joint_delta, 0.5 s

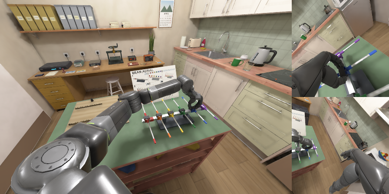R joints 130 28 -72 81 -92 109 -127, 445 -131 519, 0 0 -100, 100 0 0, 96, tips 15 -12 123, 21 106 124, 4 106 125, -13 107 122, -28 104 102. L joints 74 24 -63 66 68 -63 -2, 642 106 100, 0 0 -100, -79 61 0, 30, tips 15 -23 124, 24 -68 126, 6 -69 125, -10 -43 56, -22 -42 51. Torso joints 311. Base. Head 38 36. Camera 76 54 556, 62 50 -61, 62 -79 -2

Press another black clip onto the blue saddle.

R500499500499500500499500 L493499499497497507497484t505459482i497523492m499519492r500500500l501500500 B500500500
